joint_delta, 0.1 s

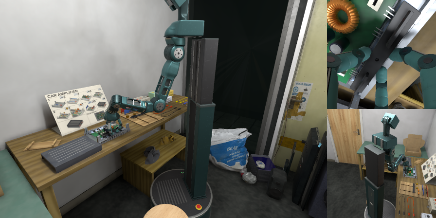R joints -13 15 96 -39 -89 -124, 495 12 883, 1 -6 -100, -63 77 -6, 28, tips 0 -26 153, 18 11 152, -17 10 152. Torso joints 738. Base. Camera 389 1072 1422, -20 -91 -35, -98 22 0

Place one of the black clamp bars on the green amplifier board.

R500500495500504503485t500507498i498496499m502496499 B500500500
